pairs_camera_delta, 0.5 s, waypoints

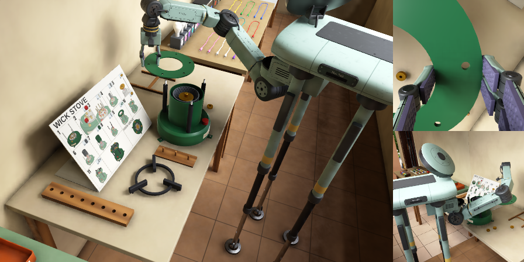R -206 -310 1402, -11 73 67, -99 0 -17, 53. Base. Camera 959, 10 -73 -67

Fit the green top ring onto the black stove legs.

position x=+63 y=+32 z=-94 rotation rx=-2.5 ry=+16.1 rz=+13.5 grip=-9 | base forward=+0 left=+0 turn_left=+0.0
